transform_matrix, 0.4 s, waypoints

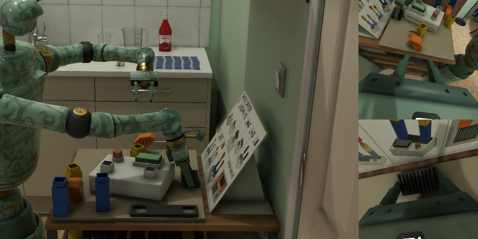R 720 -49 31, 34 6 -94, 18 -98 0, 92. L 494 306 176, 11 -77 -63, -99 -14 0, 48. Base. Camera 868 -1567 794, -11 93 -35, 99 13 2
right matrix: 0.925 0.178 0.336 0.720 0.167 -0.984 0.061 -0.049 0.341 0.000 -0.940 0.031; gripper: 0.092
left matrix: 0.091 -0.990 0.112 0.494 -0.621 -0.144 -0.771 0.306 0.779 0.001 -0.627 0.176; gripper: 0.048
base: 0.000 0.000 0.000

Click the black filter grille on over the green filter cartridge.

right matrix: 0.925 0.178 0.336 0.720 0.167 -0.984 0.061 -0.048 0.342 0.000 -0.940 0.044; gripper: 0.082
